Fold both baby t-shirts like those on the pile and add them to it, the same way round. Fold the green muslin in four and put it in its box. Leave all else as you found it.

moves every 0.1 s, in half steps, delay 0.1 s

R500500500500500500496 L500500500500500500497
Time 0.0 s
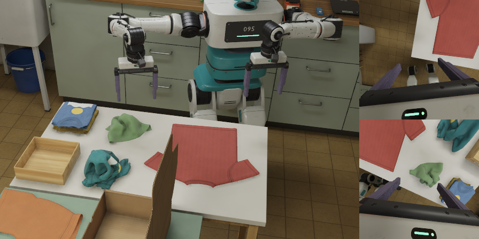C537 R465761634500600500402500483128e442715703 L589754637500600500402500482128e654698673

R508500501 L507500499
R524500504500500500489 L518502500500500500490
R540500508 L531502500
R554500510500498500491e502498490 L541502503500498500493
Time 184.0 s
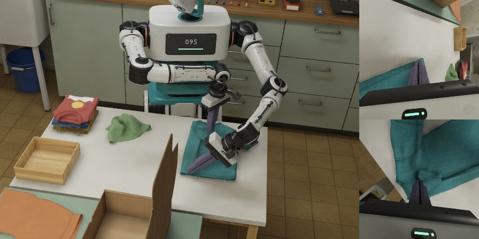C537 R539794630492600500431495428002e471720619 L517795569429571505430429513003e599745633

L507496499498500491500e506480495
R503500503500500500511 L506494498497498484511
R503500503 L504494499498498481500
R504500505500500500504 L504496499498500481513
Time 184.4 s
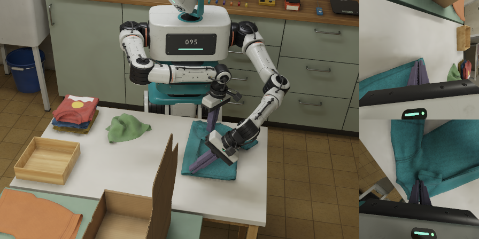C537 R540794630491600501432495427012e472721619 L519794569434575503426435514003e600742632

R504500505 L504498499498500481500
R504500505 L507498499499500480503
R504500505 L508498501499500480500
R505500506500500500503 L507498499498500481500
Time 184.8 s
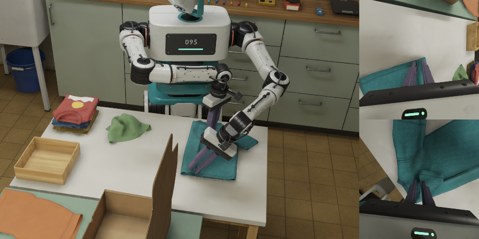C537 R541794631491600501432495427016e473721619 L520793568446584501417446515019e598737630

R505500506 L510500500498500481500
R506500508 L512500498498498481500
R508500506 L512500498498498481500
R509498508 L513500497498500481500
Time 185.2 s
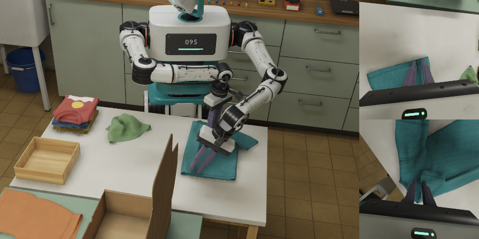C537 R542794633491600501432495427019e474721620 L522793568458591499410459515019e595733629

R508498509 L514502499498500481500
R508498509 L514502499497500484500
R508498506 L512502498498500488500
R505498503 L509502498500500490500
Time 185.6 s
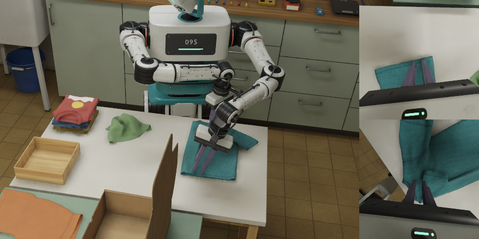C537 R544794634491600501432495427019e476721620 L525793568471596497405472515019e593729628

R503500503
L503500500
R500500500
hold
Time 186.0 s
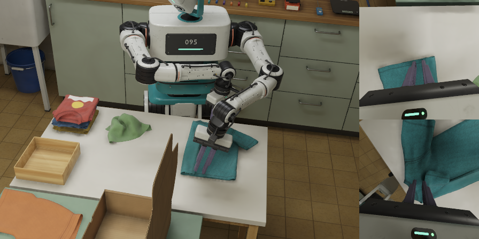C537 R544794635491600501432495427019e477721620 L527794567475597497404476516019e591728627

hold
hold
R500484500500500500503 L504484499499500498503
R501466502500500500507 L512466498498500494507
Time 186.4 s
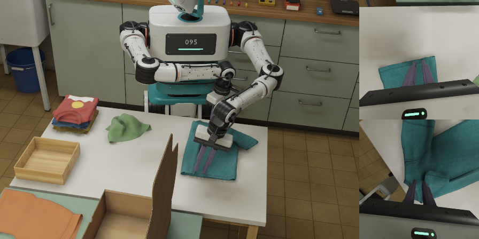C537 R544794635491600501432495427019e477721620 L527793568475597497404476516019e592728627

R501452502 L520452496500500490500
R498450501500504497500e496466501 L526452497500500490500
R486456499500514497500e476470496 L527460498501504492500e504468499
R467464498499524496500 L531472500502506493500
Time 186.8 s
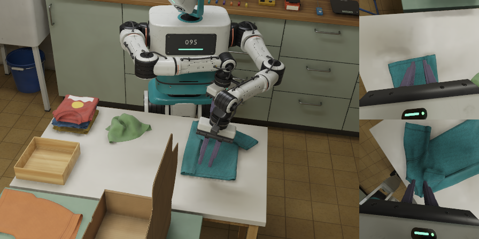C537 R544784635493600501430495429026e476715620 L531784567481598496403482516026e592723627

R444472494499528496500 L533478502502508493500
R424474490499530496500 L535482505502508493500
R410478486497530497500 L535482508502508493500
R404480483499528498500 L533486512502508493500
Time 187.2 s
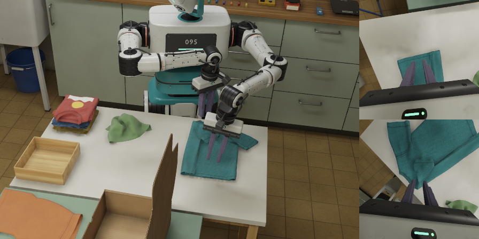C537 R530777634497600501416498446026e462712618 L539779567486599498403487521026e594719628

R405484479500528497500 L531490513502510493500
R410490476500530497500 L527492514502510493500
R425494471499530498500 L522494518502508493500
R439496467499528498500 L518498519503508495500
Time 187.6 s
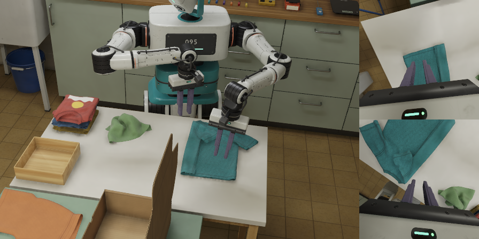C537 R510774629500600500406500466026e438711620 L545776570491600500404492528026e597717629

R452498457499526498500e446496519 L515500521502508496500
R458502446500526500500 L512502527500506497500
R462502435501526502500 L513502531499506498500
R463502427501524502500 L512502534499508498500
